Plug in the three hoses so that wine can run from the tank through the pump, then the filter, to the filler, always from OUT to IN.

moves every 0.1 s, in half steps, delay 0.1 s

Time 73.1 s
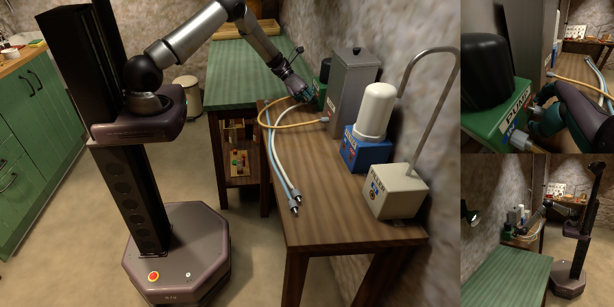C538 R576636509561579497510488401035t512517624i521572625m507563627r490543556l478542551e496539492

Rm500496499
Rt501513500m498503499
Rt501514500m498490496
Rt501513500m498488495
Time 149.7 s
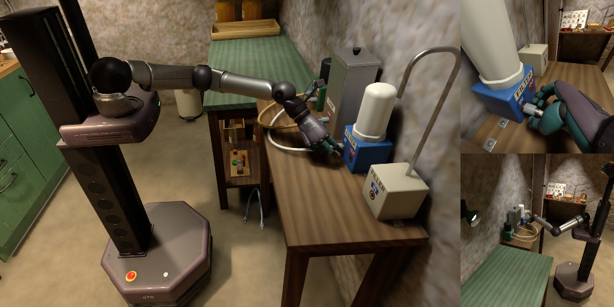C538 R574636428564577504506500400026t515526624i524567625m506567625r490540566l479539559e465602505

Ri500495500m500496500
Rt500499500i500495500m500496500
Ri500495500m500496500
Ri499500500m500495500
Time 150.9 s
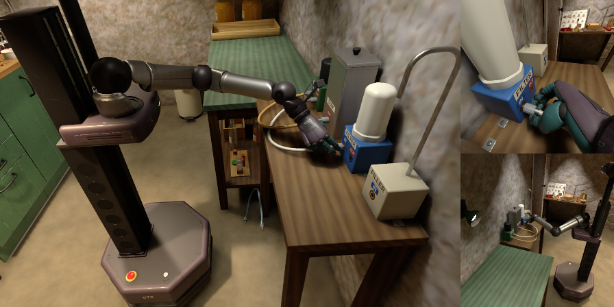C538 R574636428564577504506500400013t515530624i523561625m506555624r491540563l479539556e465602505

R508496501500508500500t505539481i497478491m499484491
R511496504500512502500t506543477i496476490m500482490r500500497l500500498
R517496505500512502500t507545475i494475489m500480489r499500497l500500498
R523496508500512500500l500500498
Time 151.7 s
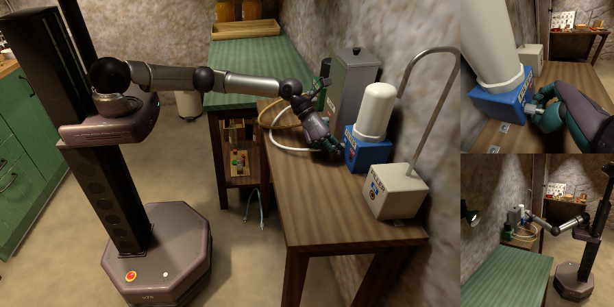C538 R576636428562578495493500400010t512532623i526560625m506555624r491541557l479540552e467603502

R526494511500510500500
R526494513500512500500
R524496515500512500500t511545475i493474488m499478487r500502499l500501500
R524496513500508498500
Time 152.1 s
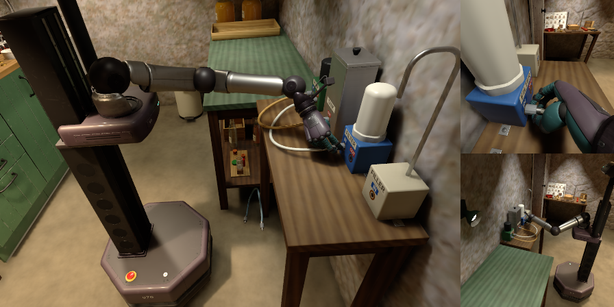C538 R577636428561579490485500401010t510534623i526560626m505556625r490542556l478542551e469603500

hold
hold
hold
hold
R517496507
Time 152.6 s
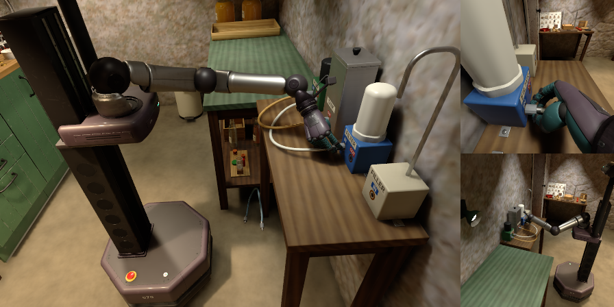C538 R577636429560579489482500402009t509534623i526560626m506557625r490543556l478542551e469603500

R507498503
R500498500i493473488m499475486
R494498499
R494498497
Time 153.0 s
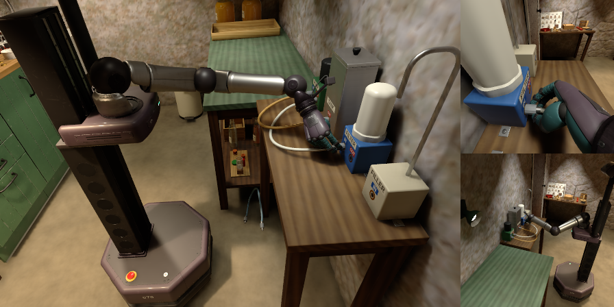C538 R576636429561578489483500401010t510534623i526561626m505557626r490543556l478542551e468604501

hold
hold
Rt511545474i493472487m499475484
hold
hold
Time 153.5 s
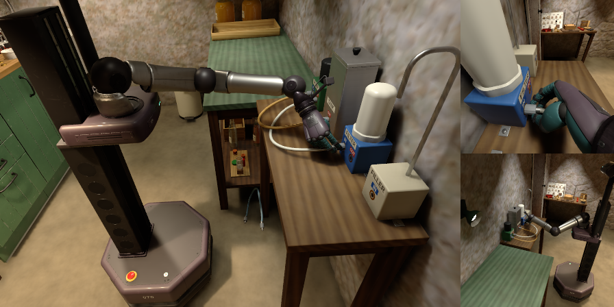C538 R576636429562578490484500401010t511534623i526561626m506556626r490543556l478542551e468604501

hold
R498498498t510544476m499476485
R500498498t508533485i495481492m499485490r500499502l500499501
Rt505507497i498499498m501503497r500499504l501497503
R498496500t505488501i499511499m502516499r500496507l501498505
R488482500t505484501i499514499m504520500r500498507
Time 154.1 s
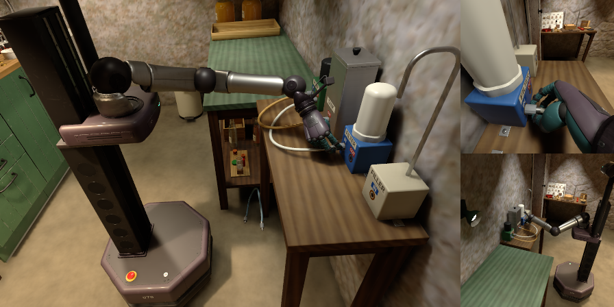C538 R577636429562578490484500401012t511533623i526563626m503558625r490542559l478540553e468604501

R478464500t504483501i498513499m503517500r500499505l500500503
R461448503t501492500i499506500m501506500r500501503
R444438506t500499500i499500500r500500502l500500502
R421430508m500498501
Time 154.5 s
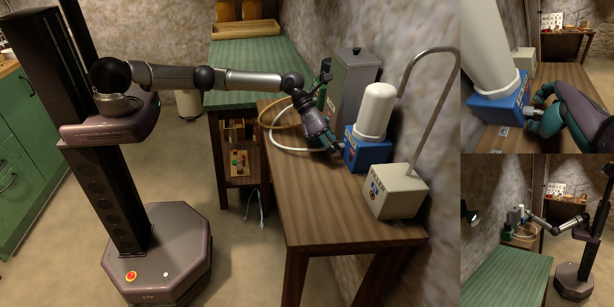C538 R573630429562578490484500401044t516517624i524576625m507576625r490540565l478540557e465601506

R403426508l500500502e448480560
R384430509
R375438513
R368450518l501499501e417462574
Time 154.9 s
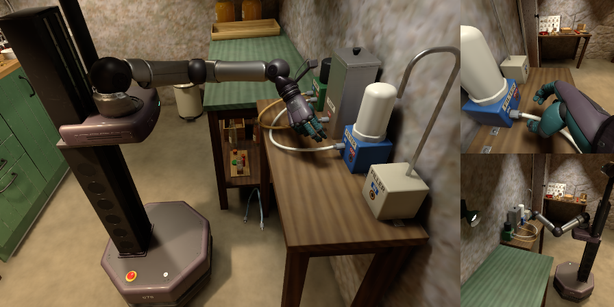C538 R558619431562578490484500401041t515519624i524574625m507575626r490540566l478540559e456597516

R366462522e407460574
R363474527e398470568
R360482531e389490559
R361488535e381504551
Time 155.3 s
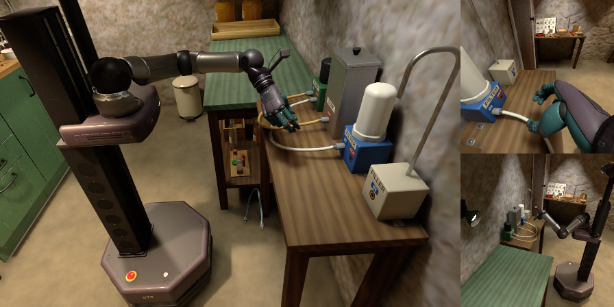C538 R537613435562578490484500401041t515519624i524574625m507575626r490540566l479539560e440593527

R361494537e374514542
R363498538
R367500536
R376500534
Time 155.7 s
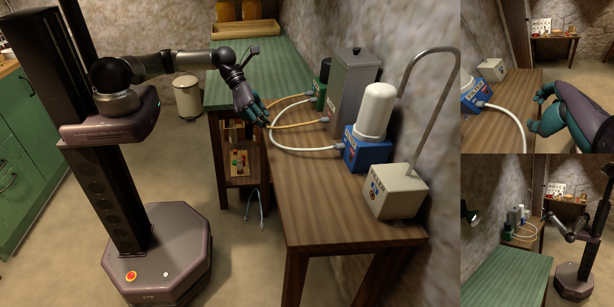C538 R515612441562578490484500401041t515519624i524574625m507575626r490540566l479539560e420594533

R386498532
R399498528e382520500
R416500523
R443500514
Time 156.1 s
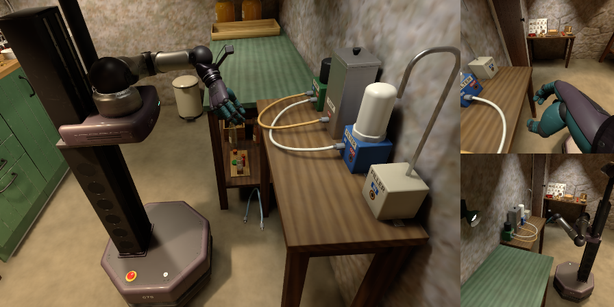C538 R497612446562578490484500401041t515519624i524574625m507575626r490540566l479539560e401597534

hold
hold
hold
hold
